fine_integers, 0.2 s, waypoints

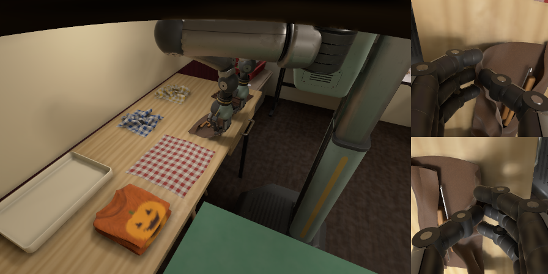R 366 -75 840, 18 -1 -98, -98 4 -18, 0, tips 0 -4 142, 23 3 144, 0 11 148, -23 3 144. L 376 104 835, 15 -1 -99, 99 -4 15, 1, tips 0 8 142, 23 -6 144, 0 -10 146, -23 -5 144. Base. Camera 92 842 1446, 32 -70 -64, -91 -42 1
36586,-7513,83973,-20885,21689,-1931,0,0,-435,14234,2303,308,14436,0,1146,14797,-2303,289,14408,37577,10403,83460,21812,20984,1595,53,0,781,14218,2303,-594,14438,0,-1042,14587,-2303,-506,14446,0,0,0

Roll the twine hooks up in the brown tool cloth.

35644,-7813,83505,-20934,21741,-1825,0,0,42,14019,2303,320,14399,0,264,14404,-2303,311,14443,36704,10808,82990,21814,20982,1598,0,0,324,14018,2303,-582,14442,0,-511,14385,-2303,-486,14445,3,-3,1
